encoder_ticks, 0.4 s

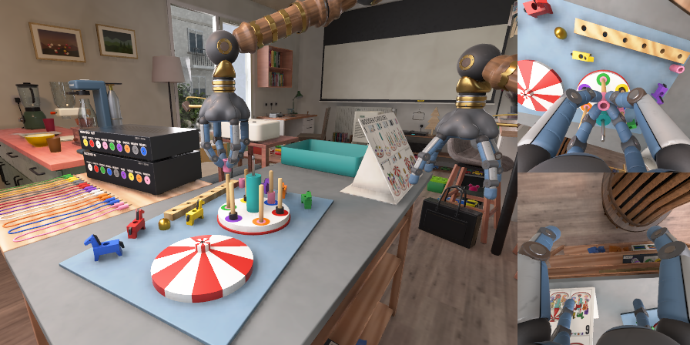R joints 50 -19 -74 118 -20 -111 -75, 408 11 130, 0 0 -100, 0 100 0, 195, tips 0 -110 179, 109 0 179, 0 109 179, -109 0 179. L joints -6 79 116 103 -72 -68 105, 470 616 170, 0 0 -100, 88 48 0, 17, tips 0 17 179, 17 0 179, -1 -19 179, -19 0 179. Torso joints 548. Base. Camera -259 548 346, 96 -3 -28, -3 -100 0
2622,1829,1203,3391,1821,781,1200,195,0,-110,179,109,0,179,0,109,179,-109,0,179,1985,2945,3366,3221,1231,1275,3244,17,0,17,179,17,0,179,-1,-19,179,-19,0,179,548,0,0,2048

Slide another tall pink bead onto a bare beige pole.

2622,1829,1202,3391,1821,781,1200,195,0,-110,179,109,0,179,0,109,179,-109,0,179,1986,2939,3370,3213,1235,1278,3248,2,0,8,173,2,-2,171,0,-4,171,-5,1,172,548,0,0,2048
